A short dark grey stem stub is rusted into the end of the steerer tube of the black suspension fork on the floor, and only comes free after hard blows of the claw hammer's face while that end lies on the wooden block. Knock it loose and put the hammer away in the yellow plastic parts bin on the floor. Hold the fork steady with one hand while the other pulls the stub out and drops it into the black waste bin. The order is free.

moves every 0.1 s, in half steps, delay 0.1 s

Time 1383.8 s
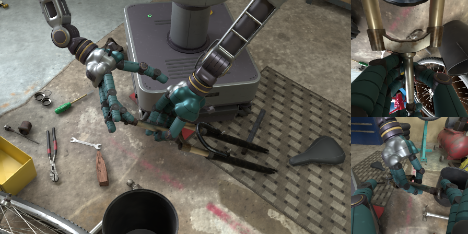C550 R491746479582533453451498413197t500384732i537664707m500610736r463661709e391630585 L505775463451585482518490402000t500512731i537494735m500489735r463498733e595601497

Rr500497503
R471498490r500497503
R478500491492514520500m500549472r500497503
R487502490491514516500
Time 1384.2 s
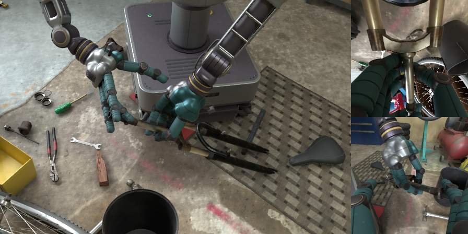C550 R491746479582533453451498413198t500384732i537664707m500611736r463666705e391630585 L505775463451585482518490402000t500512731i537494735m500489735r463498733e595601497

R497504492493514512500r500497503
R503506493494514510500m500547473r500495504
R507504494493514506500
R509500493496512500500m500542475
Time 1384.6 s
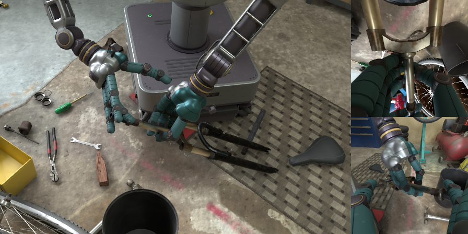C550 R494747479581530450449498414202t500384732i537664707m500617733r463671700e393634587 L507776463451586482518490402000t500512731i537494735m500489735r463498732e596602498

R509494495496510494500m500541476r500490510
R509490495498508488500t500504500m500517491r500489511
R504486495500508485500t500506500m500495500r500492508
R500482494502506484500t500508501m500486503r500493507
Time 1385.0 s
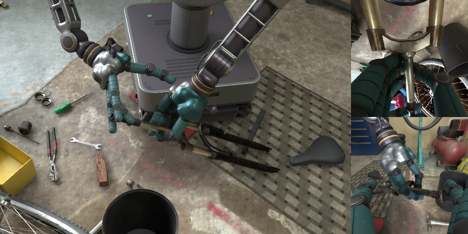C550 R496745479581521446444502417202t500386732i537664707m500620732r463671700e398640592 L508777464451586483518490402000t500512731i537494735m500489735r463498732e597602498

R498484495501504487500t500510500m500483502
R501486498499500491500t500509500m500486501
R508494501m500490500
R512498503t500504500
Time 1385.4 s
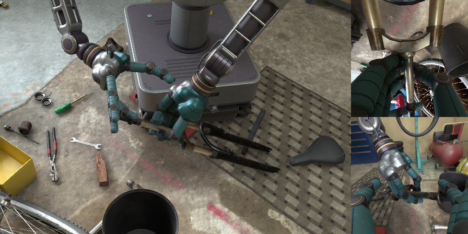C550 R496743478581515443442508419174t500397732i537664707m500599735r463666705e401643593 L508777465451586482517490402000t500512731i537494735m500489735r463498732e597602498

R512500503500498500500t500496501m500497501
R508498501t500504502i500496503m500486502r500495505
Rt500513502i500491507m500475502r500490509
Rt500517502i500489509m500474501r500488511
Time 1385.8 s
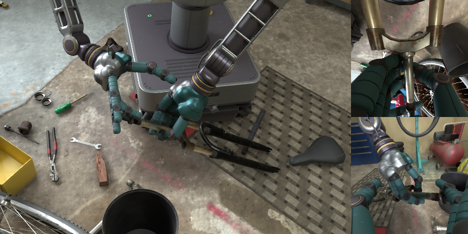C550 R497743478581514444442508419163t500398733i537662709m500589736r463665706e402644593 L508776465451586482517490402000t500512731i537494735m500489735r463498732e597602498

Rt500501498i500504496m500511498r500502498
Rm500521498r500502498
hold
Ri500504497r500503497
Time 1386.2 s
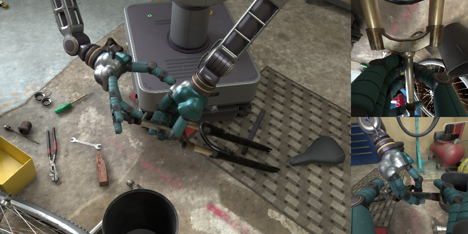C550 R498743478582514444443509419160t500403733i537662708m500592735r463663708e402644593 L508776465451586482517490402000t500512731i537494734m500489735r463498732e597602498

Rr500503497
Rt500499500r500503497
Rt500499500r500502498
R500496500
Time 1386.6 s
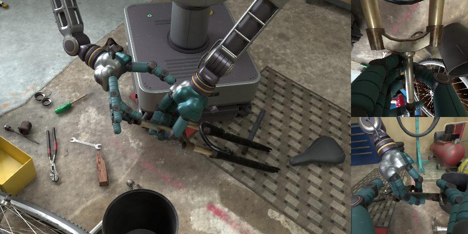C550 R498743478582514444443509418165t500402732i537665706m500595735r463666705e402644592 L508777465451586482517490402000t500512731i537494734m500489735r463498732e597602498

R502498496498496504500
R502498494498494504500t500496500m500504500r500499501
R503496493t500495500m500505500
R505496493t500496500m500504500r500498502
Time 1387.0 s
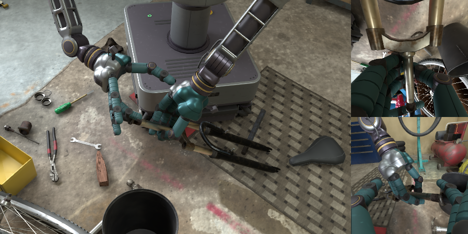C550 R498744477583515446444508417169t500400732i537665706m500597735r463666704e401643590 L508777465452586482517490402000t500512731i537494734m500489735r463498732e597602498

Rt500493500m500508500
R503496499t500491500m500515499r500497503
Rt500488500m500518498
Rm500517497r500496504
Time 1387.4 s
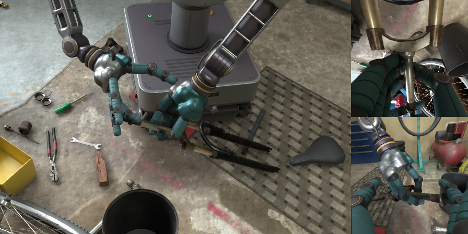C550 R498744477582515445444508418187t500391732i537665706m500606736r463667704e401643590 L508777464451586482517490402000t500512731i537494734m500489735r463498732e597602498

Rt500497501m500514497r500495505
Rt500499500r500493506
Rr500494506
Rm500509496r500491507
Rt500499500m500508496r500492507
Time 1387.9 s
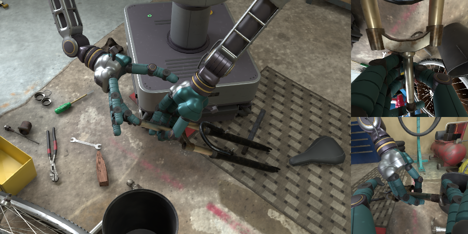C550 R498744477582515445444508418200t500385732i537665706m500614736r463667704e401643590 L508777464451586482517490402000t500512731i537494734m500489735r463498732e597602498

Rr500494506
Rm500512494r500494505
Rm500514493r500495505
Rr500493505
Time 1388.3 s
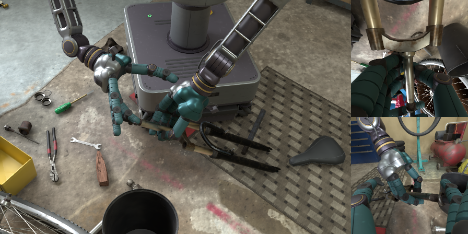C550 R498744477582515445444508418198t500384732i537665706m500611736r463667704e401643590 L508777464451586482517490402000t500512731i537494734m500489735r463498732e597602498

Rm500512494r500491507
Rr500490508
R498500499500498506500
R496502498497498512500r500494505
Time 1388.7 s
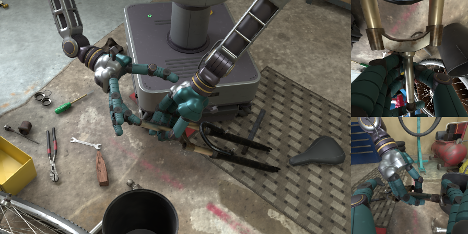C550 R498744477583515446444508417199t500384732i537665706m500612735r463664706e401644589 L508777464451586482517490402000t500512731i537494734m500489735r463498732e597602498

R496504500498496516500
R494506500498496516500m500514494
R494506500499496519500r500495505
R494506500499496519500
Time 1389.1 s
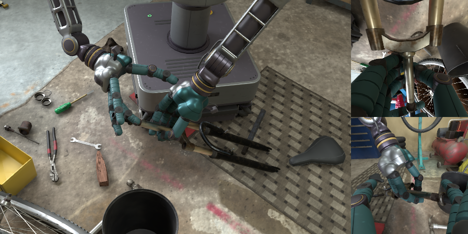C550 R498745477582520447445504417199t500384732i537665706m500611735r463663707e399641589 L508777464451586482517490402000t500512731i537494735m500489735r463498732e597602498

R491506501498496521500
R489508500496496520500m500515494r500490509
R489506500497498518500r500490509
R489504500497498518500
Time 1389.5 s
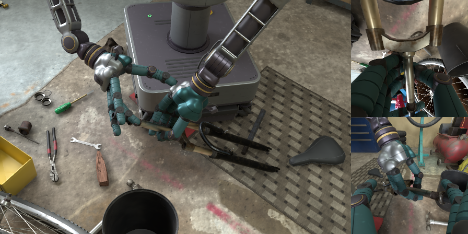C550 R498747477581526448446500416198t500384732i537665706m500610735r463665706e397639588 L508776464451586482518490402000t500512731i537494735m500489735r463498732e597602498

Rm500518493r500491508
R492500499498498514500m500520492
Rm500521491r500492507
Rm500521491
